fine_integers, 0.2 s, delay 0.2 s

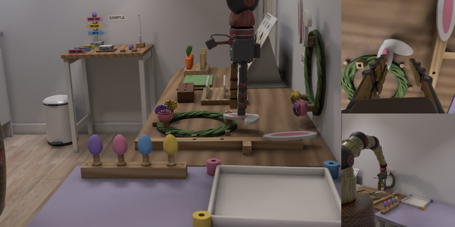R 776 245 883, -3 0 -100, 2 -100 0, 52. Base. Camera 640 -946 1196, -4 96 -27, 100 3 -4
77587,24532,88294,-31385,-242,422,5231,0,0,0

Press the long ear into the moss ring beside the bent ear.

82047,16097,87897,-31186,-3592,163,5230,-7,-17,3
